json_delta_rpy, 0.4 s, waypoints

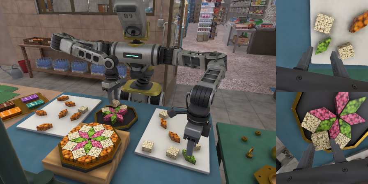R 317 -34 75, 0 0 -100, 98 -20 0, 38. L 538 384 71, 0 -1 -100, -98 20 0, 43. Base. Camera 1028 349 518, -85 -29 -44, -32 95 0

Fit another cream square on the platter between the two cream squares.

{"right": {"position": {"x": 0.1, "y": -2.4, "z": -3.9}, "rotation": {"roll": 0.2, "pitch": -0.1, "yaw": 0.0}, "grip": 0.32}, "left": {"position": {"x": -0.3, "y": -0.9, "z": -3.3}, "rotation": {"roll": 0.2, "pitch": -0.1, "yaw": -1.0}}}
